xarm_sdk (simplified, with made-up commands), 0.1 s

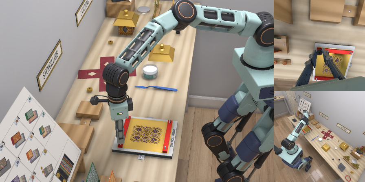R 645 228 67, 0 0 -100, 1 -100 0, 23. Base. Camera 739 1319 1157, -11 -77 -63, -99 17 -3
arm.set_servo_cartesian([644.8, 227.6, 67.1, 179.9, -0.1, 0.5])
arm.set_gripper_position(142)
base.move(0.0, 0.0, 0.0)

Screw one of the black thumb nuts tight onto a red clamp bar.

arm.set_servo_cartesian([644.8, 227.5, 64.5, 179.9, -0.1, 0.5])
arm.set_gripper_position(96)
base.move(0.0, -0.2, 0.0)
